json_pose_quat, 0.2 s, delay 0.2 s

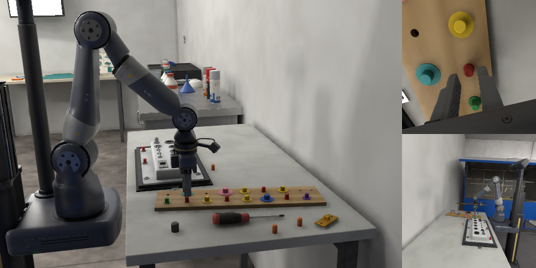R 377 -60 51, -1 1 -100, -2 -100 -1, 24. Base. Camera 237 -1196 531, 16 95 -26, 99 -17 -3
{"arm": {"position": [0.377, -0.060, 0.051], "rotation": [0.005, -1.000, 0.009, 0.007], "gripper": 0.024}, "base": [0.000, 0.000, 0.000]}

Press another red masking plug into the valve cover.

{"arm": {"position": [0.377, -0.060, 0.041], "rotation": [0.003, -1.000, 0.009, 0.006]}}
